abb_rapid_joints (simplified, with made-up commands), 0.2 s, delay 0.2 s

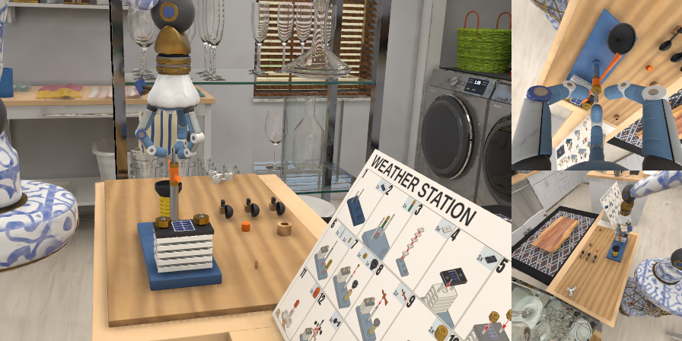R joints 30 7 10 114 -1 59 -23, 409 -129 1082, 0 0 -100, 100 7 0, 25, tips 0 -21 133, 18 10 133, -18 10 133. Torso joints 580. Base. Camera 281 -1132 1336, 26 93 -27, 96 -26 3
MoveAbsJ [29.6,7.1,10.1,114.2,-1.3,58.9,-23.2], v10, fine, tool0;
g_MoveTo 25.4;
Set_thumb [0.0,-20.7,132.7];
Set_index [18.0,10.2,132.7];
Set_middle [-18.1,10.3,132.7];
Set_torso [579.9];
Set_base [0.0,0.0,0.0];

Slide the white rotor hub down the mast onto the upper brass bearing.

MoveAbsJ [25.3,5.9,13.6,109.5,-1.9,65.1,-26.3], v300, fine, tool0;
g_MoveTo 29.7;
Set_thumb [0.0,-22.7,132.7];
Set_index [20.0,11.2,132.7];
Set_middle [-20.1,11.3,132.7];
Set_base [0.0,0.1,0.0];
